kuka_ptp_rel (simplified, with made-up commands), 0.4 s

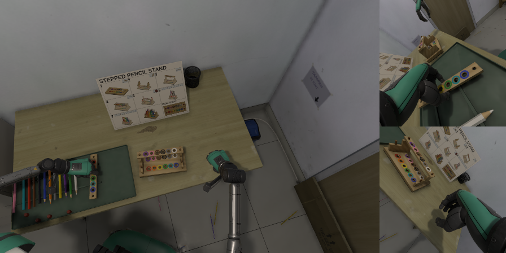R joints 48 36 -35 77 65 -66 -37, 607 -219 899, 10 -7 -99, 62 78 1, 24, tips 15 27 124, 21 66 125, 4 66 126, -13 67 122, -28 69 110. L joints 41 81 -75 101 -48 28 97, 386 303 785, 7 -12 -99, -51 85 -14, 14, tips 15 -26 124, 16 -67 125, 7 -43 65, -10 -41 57, -22 -41 52. Torso joints 295. Base. Camera 271 -228 1937, 41 16 -90, 37 -93 1

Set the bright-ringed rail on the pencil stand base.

R: PTP_REL {A1 0.11, A2 -0.13, A3 -0.07, A4 -0.21, A5 -0.05, A6 -0.01, A7 -0.04}
R: GRIP(24.0)
L: PTP_REL {A1 -0.92, A2 4.68, A3 2.65, A4 7.50, A5 11.69, A6 -6.75, A7 -2.64}
L: GRIP(0.1)
L: SET_middle({middle_x 0.0, middle_y -1.0, middle_z -1.5})
L: SET_ring({ring_x -1.0, ring_y -0.7, ring_z -0.4})
